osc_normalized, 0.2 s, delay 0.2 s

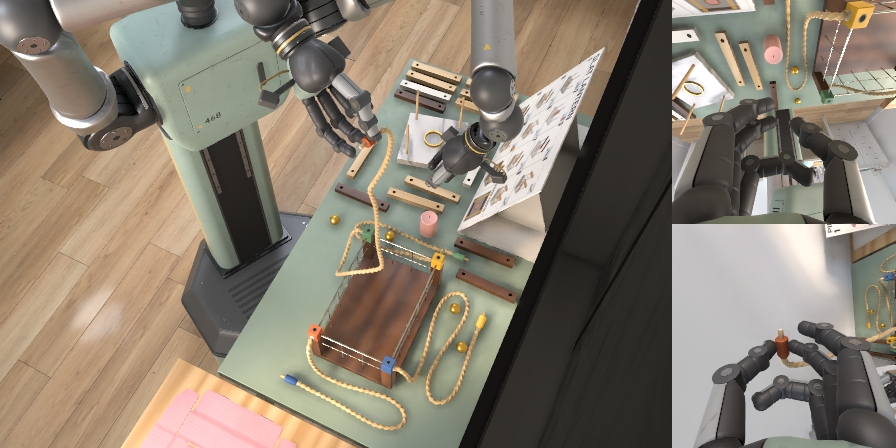R 524 43 649, 85 14 -51, -50 -15 -86, 12, tips 0 -17 147, 23 24 147, 0 12 147, -23 -21 97. L 419 280 230, -35 -28 -89, 38 -91 14, 15, tips 0 16 145, 23 -19 146, 0 -16 147, -23 22 98. Base. Camera 1058 -305 1442, -46 25 -85, 55 83 -6

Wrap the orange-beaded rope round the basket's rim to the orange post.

[0.120, 0.015, -0.219, 0.063, 0.067, -0.083, 1.00, 0.000, 0.000, 0.000, 0.000, 0.000, 0.000, 0.000, 0.000, 0.000, 0.000, 0.000, 0.000, -0.002, 0.000, 0.001, 0.000, 0.000, 0.000, 0.76, 0.000, 0.000, 0.000, 0.000, 0.000, 0.000, 0.000, 0.000, 0.000, 0.000, 0.000, 0.000, 0.000, 0.000, 0.000]
